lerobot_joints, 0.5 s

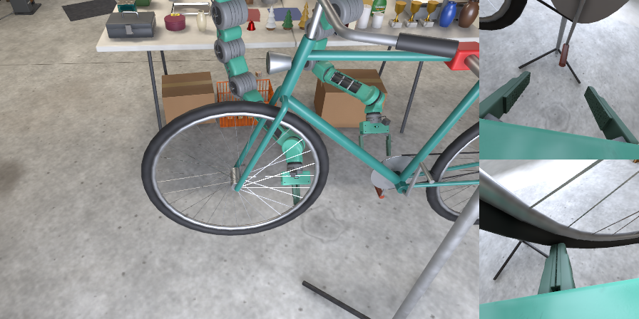R joints -30 -2 28 55 -23 -49 62, 586 -3 558, 76 -1 -65, -1 -100 0, 0. L joints 32 -45 24 114 44 -66 -22, 371 365 625, 70 0 -72, 0 -100 0, 104. Torso joints 115. Base. Camera 1510 -285 1700, -73 4 -69, 6 100 0
{"right_j1.pos": -30.1, "right_j2.pos": -1.8, "right_j3.pos": 28.2, "right_j4.pos": 55.2, "right_j5.pos": -23.1, "right_j6.pos": -48.6, "right_j7.pos": 61.8, "right_grip.pos": 0, "left_j1.pos": 32.1, "left_j2.pos": -44.5, "left_j3.pos": 23.8, "left_j4.pos": 113.5, "left_j5.pos": 44.3, "left_j6.pos": -66.0, "left_j7.pos": -21.6, "left_grip.pos": 100, "t1.pos": 115.3, "forward.pos": 0.0, "left.pos": 0.0, "turn_left.pos": 0.0}

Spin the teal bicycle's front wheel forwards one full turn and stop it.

{"right_j1.pos": -36.4, "right_j2.pos": -3.2, "right_j3.pos": 36.0, "right_j4.pos": 63.0, "right_j5.pos": -22.0, "right_j6.pos": -61.8, "right_j7.pos": 65.1, "right_grip.pos": 0, "left_j1.pos": 32.0, "left_j2.pos": -44.4, "left_j3.pos": 23.8, "left_j4.pos": 113.4, "left_j5.pos": 44.3, "left_j6.pos": -66.0, "left_j7.pos": -21.5, "left_grip.pos": 100, "t1.pos": 115.3, "forward.pos": 0.0, "left.pos": 0.1, "turn_left.pos": 0.0}
